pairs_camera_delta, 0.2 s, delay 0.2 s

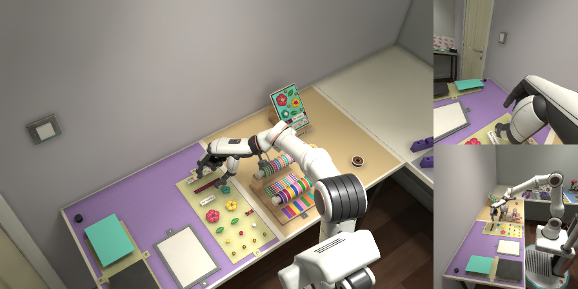R -25 117 1474, -41 77 50, -88 -48 2, 27, tips 21 33 177, 21 100 179, 9 61 105, -14 57 93, -30 55 85. Base. Camera 2147, 0 -64 -77

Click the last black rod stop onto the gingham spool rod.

position x=-103 y=+23 z=-1 rotation rx=+8.0 ry=+0.7 rz=-6.1 grip=+1 thumb thumb_x=+0 thumb_y=+1 thumb_z=+0 index index_x=+0 index_y=-1 index_z=+0 middle middle_x=+0 middle_y=+1 middle_z=+0 ring ring_x=+0 ring_y=+0 ring_z=+0 little little_x=+0 little_y=+0 little_z=-1 | base forward=+0 left=+0 turn_left=+0.0
